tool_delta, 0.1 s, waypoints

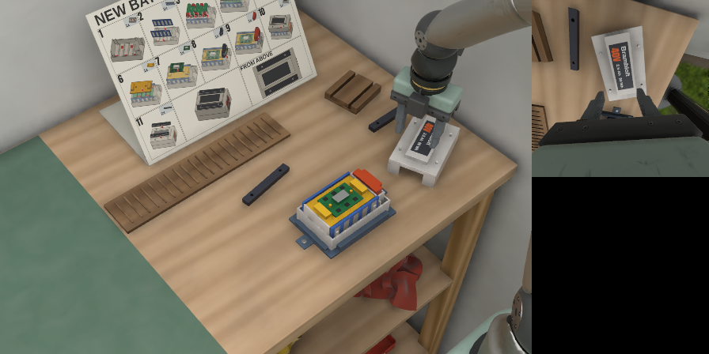R 276 978 962, -1 100 -1, 84 0 -55, 58. Base. Camera 1065, 0 75 66, 100 0 0

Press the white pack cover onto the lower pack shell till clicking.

R535507509500501491500 B500499500
